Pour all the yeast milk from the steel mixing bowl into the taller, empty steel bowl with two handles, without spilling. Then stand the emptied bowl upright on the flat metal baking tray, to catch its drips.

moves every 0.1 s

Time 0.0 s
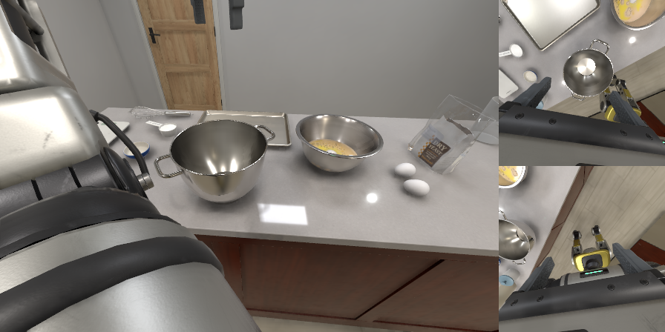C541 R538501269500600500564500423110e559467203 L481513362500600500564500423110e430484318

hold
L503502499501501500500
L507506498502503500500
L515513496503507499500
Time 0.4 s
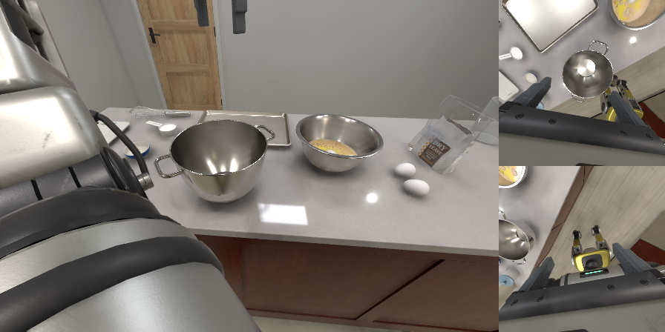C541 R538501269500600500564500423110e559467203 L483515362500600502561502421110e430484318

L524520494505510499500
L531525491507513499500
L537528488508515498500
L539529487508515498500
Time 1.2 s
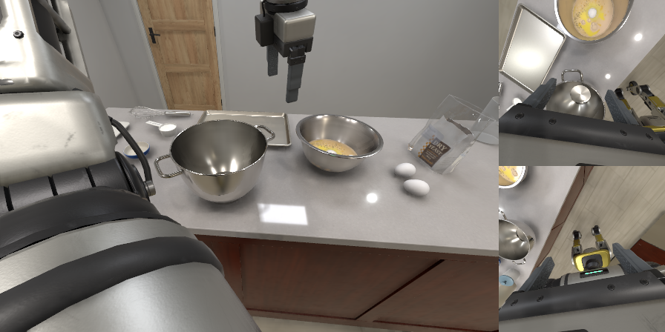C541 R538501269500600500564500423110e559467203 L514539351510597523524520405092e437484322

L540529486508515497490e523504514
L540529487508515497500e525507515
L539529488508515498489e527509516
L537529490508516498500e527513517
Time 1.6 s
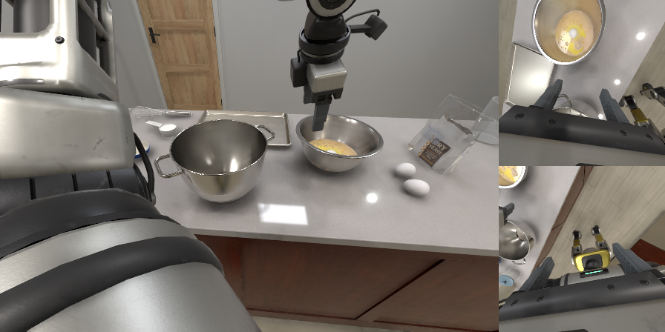C541 R538501269500600500564500423110e559467203 L531552345519593531502531405071e449486328

L535528493508516498489e525518519
L531527496508516498500e524520518
L528527498509515498492e521520516
L525525501508515497500e517517512
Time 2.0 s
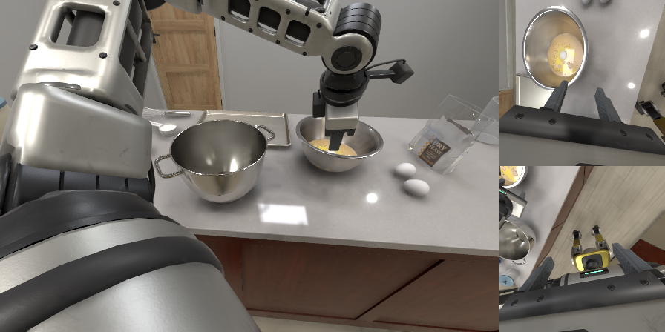C541 R538501269500600500564500423110e559467203 L544564343529588537482543412052e460493335

L520523504507514498500e513513508
L513517505506511498500
L508512504504507499500
L504506503503504499500
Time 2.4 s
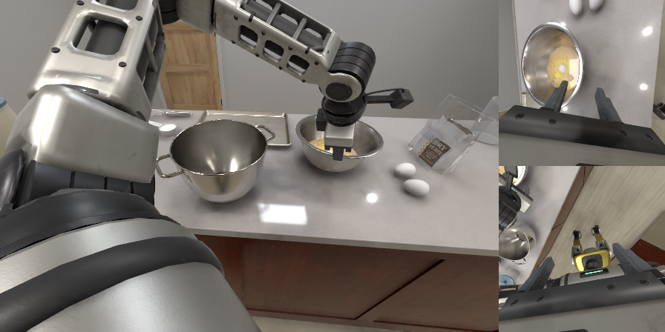C541 R538501269500600500564500423110e559467203 L550571344536585539470550419052e464498337

hold
L500501500500500500500
hold
hold
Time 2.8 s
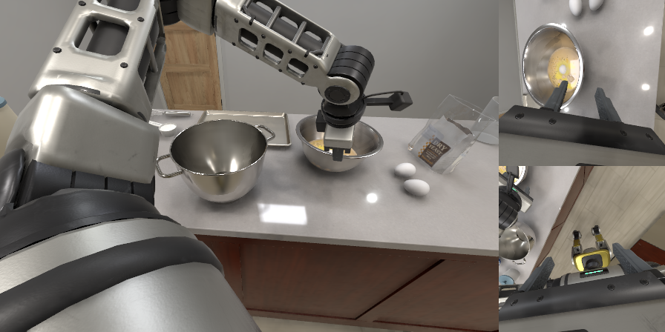C541 R538501269500600500564500423110e559467203 L550571344537584539470550419052e464498338

L500503503
L501508506
L504516510
L509523513500500500496
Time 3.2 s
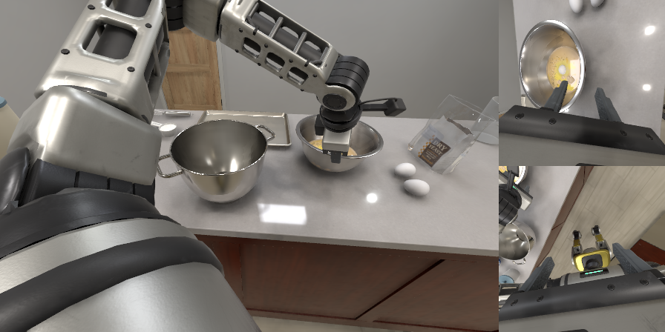C541 R538501269500600500564500423110e559467203 L551576348537585539470550419052e466499338

L511527514
L511527513500500500497
L510525511
L509522510
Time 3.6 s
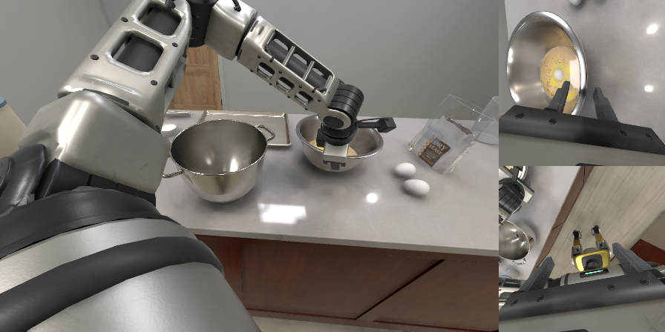C541 R538501269500600500564500423110e559467203 L556587353536585539470550419045e473505340

L507516508
L504510505
L502505502
hold
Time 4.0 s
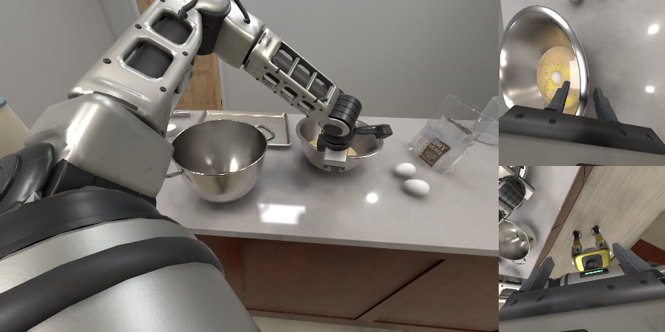C541 R538501269500600500564500423110e559467203 L558591355537585539470550419045e476508341

hold
L500500500500500500460
L500500500500500500460
L500500500500500500473
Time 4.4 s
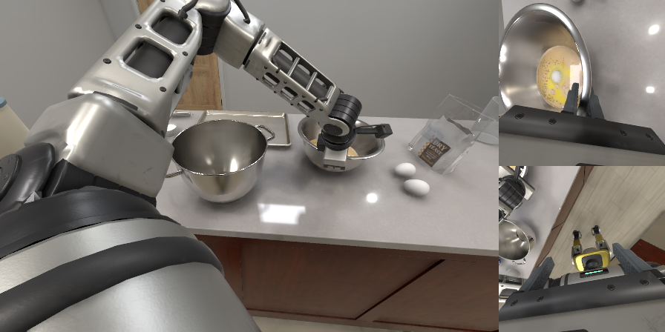C541 R538501269500600500564500423110e559467203 L558591355537584539470551419014e476508341

hold
L500500499
L500496499
L500490499
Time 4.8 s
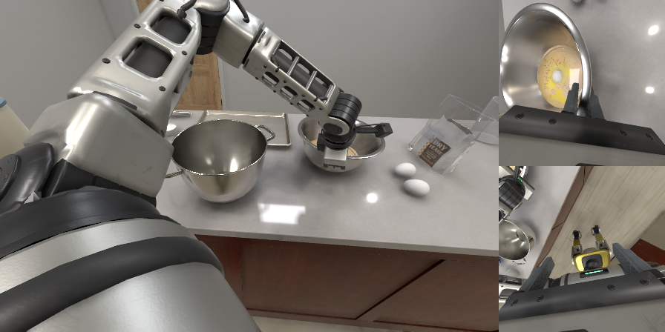C541 R538501269500600500564500423110e559467203 L558590355537585539470550419014e476507340

L500482499
L501476501e492492498
L502476502
L500480501
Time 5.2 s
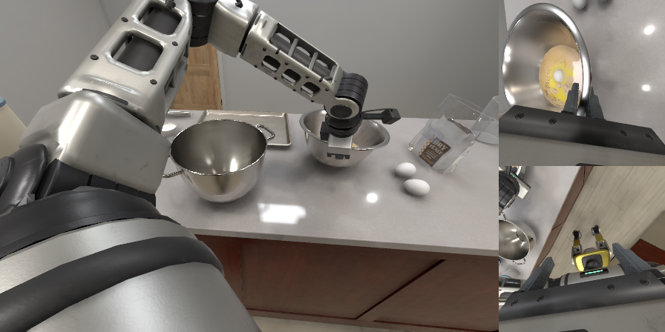C541 R538500269500600500564500423110e559467203 L558583354536586537469548418014e473505340

L500488500
hold
hold
L499493501504498499500
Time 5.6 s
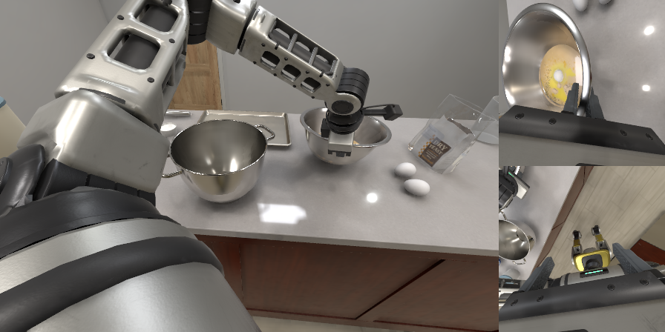C541 R538500269500600500564500423110e559467203 L558582354536586537469548418014e473504339

L497487501504496498500
L495479501504493498500
L493473500503490499500
L490463497502487499500
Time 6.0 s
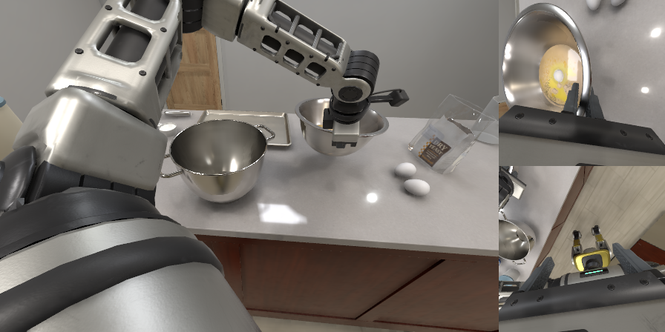C541 R538500269500600500564500423110e559467203 L555573354530586542481549415014e472500338

L488457492501484498500e492483492
L488455487501483498500e493489495
L488458484499483498500
L490462483498484498500e498489492
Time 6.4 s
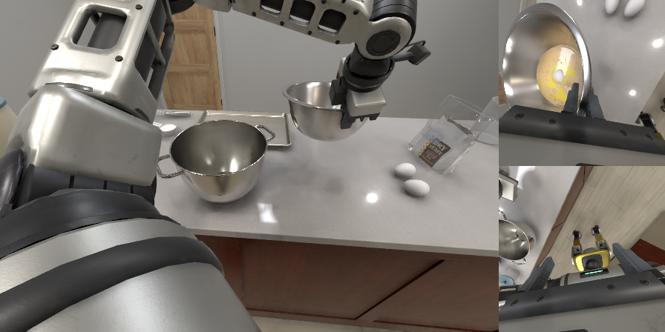C541 R538501269500600500564500423110e559467203 L549555349520587544505544410014e468494335

L492467482497484498500e502494495
L494472482497484498500e504494495
L496476483497484497500e505490493
L497479484497484496500
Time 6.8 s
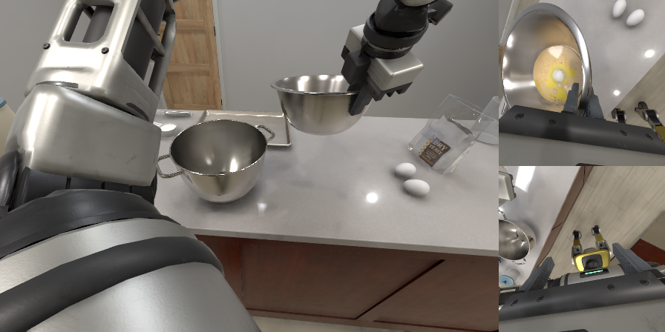C541 R538501269500600500564500423110e559467203 L547544341512591540529535411014e469492333

L498481486497483496500e506494495
L498484488497483497500e507500498
L499487489497484497500e506499498
L499488490498484496500e505495496
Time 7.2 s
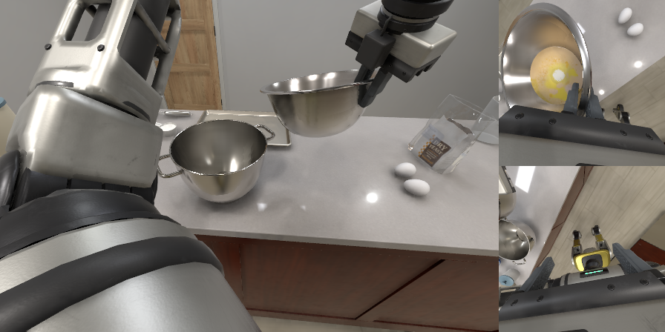C541 R538501269500600500564500423110e559467203 L547539336508593535553525419014e471491332

L499488491498484496500
L499489493499484496500e505497497
L499490495499484496500e505501499
L498491497499483497500e505501500
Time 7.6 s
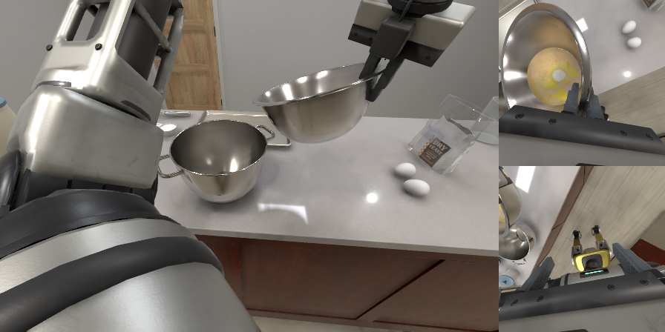C541 R538501269500600500564500423110e559467203 L546535333507595531574516435014e472490331

L497492497499483497500
L495493498500484497500
L494493499501484498500
L493494499501486500500
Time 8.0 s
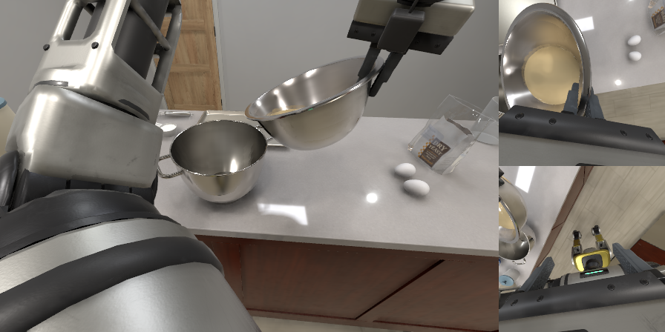C541 R538501269500600500564500423110e559467203 L545533333506595530588510453014e472490331

L494495499501489502500
L494496500501493502500
L495497500501496502500
L497497500501498502500
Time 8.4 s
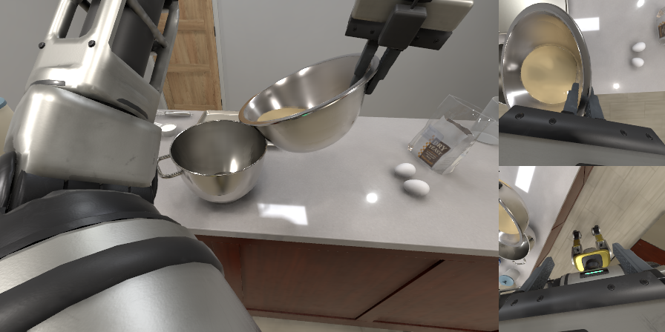C541 R538501269500600500564500423110e559467203 L542533333502595530593509464014e471488330

L499497500501499503500
hold
hold
L499498499
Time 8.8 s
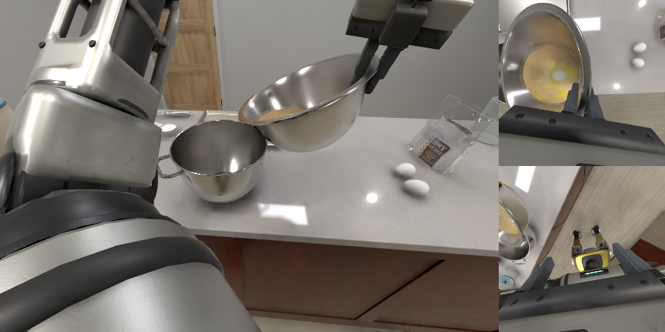C541 R538501269500600500564500423110e559467203 L542532333501595530593510465014e471488330

hold
L499498499
L498498499
hold
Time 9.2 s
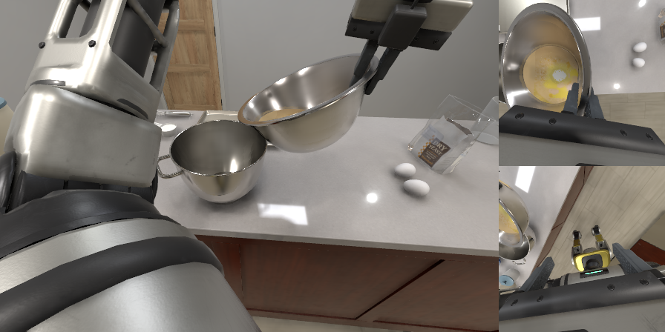C541 R538501269500600500564500423110e559467203 L542533333501595530593510465014e471488330

L499497499
hold
hold
L494493500500500499500
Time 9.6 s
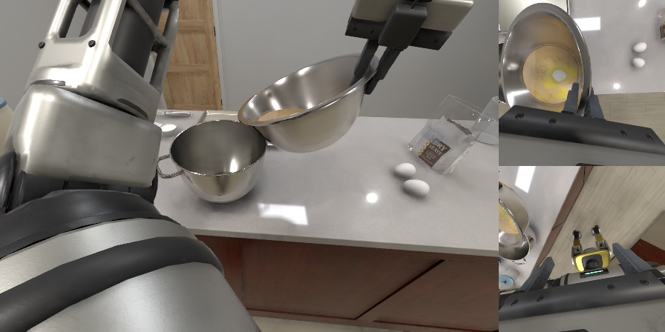C541 R538501269500600500564500423110e559467203 L542532333502595530593509465014e471488330

L487489501500500496500
L479484502499500492500
L473482503499500490500e457513509
L471482504498500489500e455518509
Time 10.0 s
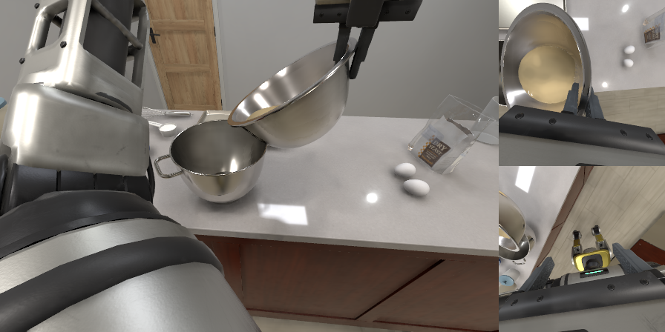C541 R538501269500600500564500423110e559467203 L533526334518595527593492464014e457491333

L472484504498500490500e457517505
L475485503499501491500
L478486503499501491500
L481488503499500492500
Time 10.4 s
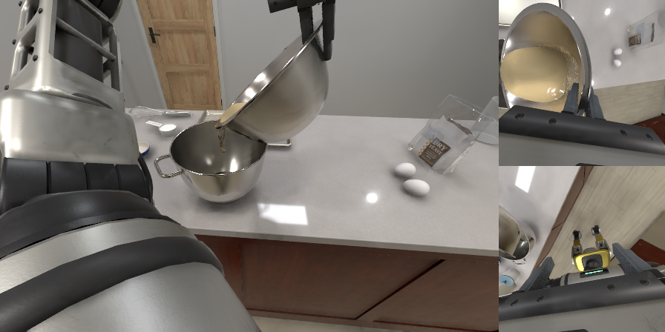C541 R538501269500600500564500423110e559467203 L522521336535591523590475464013e440500335

L483490502499500493500
L484492502499500494500
L485492502499500493500
L486492502499501493500
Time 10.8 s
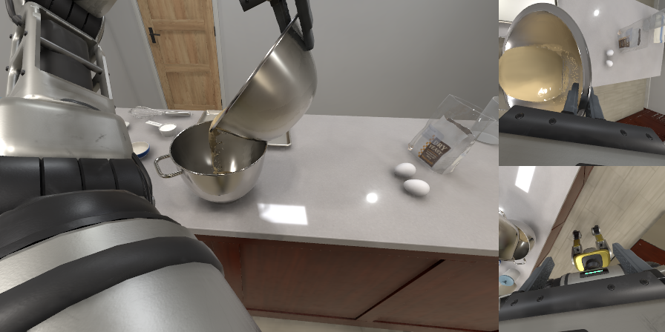C541 R538501269500600500564500423110e559467203 L517518337544587520586464465013e431507335

L486492502499501493500
L487492501499500493500
L487492501499500493500
L488492502499500493500
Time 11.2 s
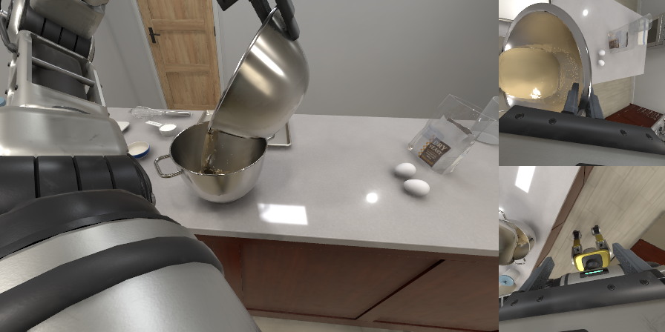C541 R538501269500600500564500423110e559467203 L510515338556581517580451465013e424515335

L489493502499500493500
L489493501499500493500
L490493501499500493500
L490494501499500493500
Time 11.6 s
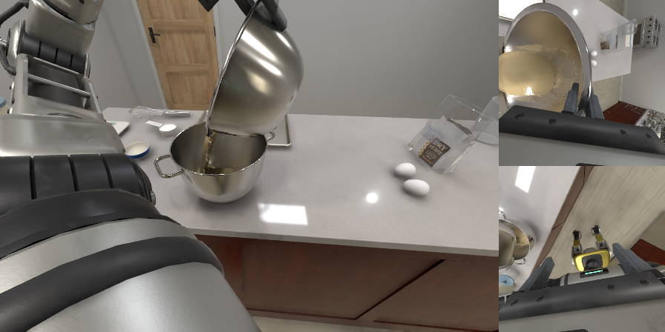C541 R538501269500600500564500423110e559467203 L506513339564575516575443466013e419522333

L491494501498501493500
L491493502498501492500
L490493502499500492500
L490494501499500492500
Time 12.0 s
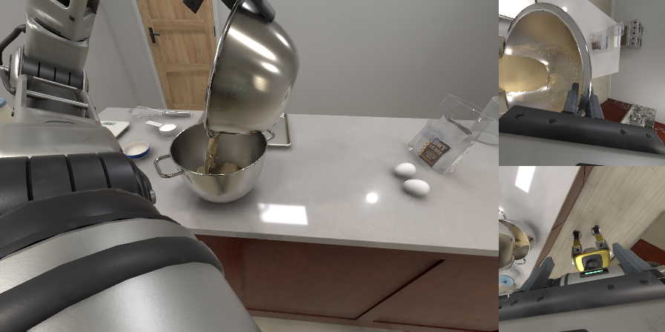C541 R538501269500600500564500423110e559467203 L502510340574566513566432468013e416529332

L490494501498500492500
L491495502498500491500
L491495502498500491500
L491495502498501491500
